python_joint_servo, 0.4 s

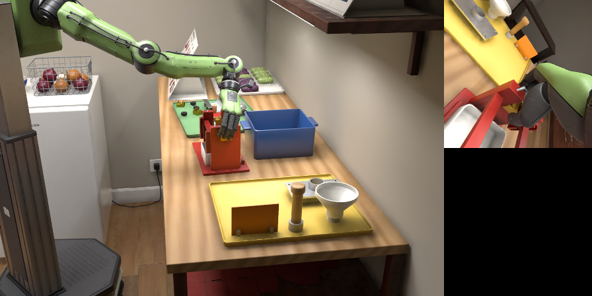R joints 37 54 34 -97 75, 313 -710 143, -26 16 -95, -56 -83 1, 35, tips 15 22 124, 21 72 125, 4 72 125, -13 72 121. Torso joints 830. Base. Camera -800 -1750 763, 66 63 -40, 69 -73 -1
arm.servo_j([0.646, 0.938, 0.592, -1.688, 1.302])
arm.gripper.move(0.035)
arm.move_thumb(0.015, 0.022, 0.124)
arm.move_index(0.021, 0.072, 0.125)
arm.move_middle(0.004, 0.072, 0.125)
arm.move_ring(-0.013, 0.072, 0.121)
torso.move(0.830)
base.move(0.000, 0.000, 0.000)

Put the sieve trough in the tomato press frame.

arm.servo_j([0.658, 0.980, 0.694, -1.820, 1.255])
arm.move_index(0.021, 0.071, 0.125)
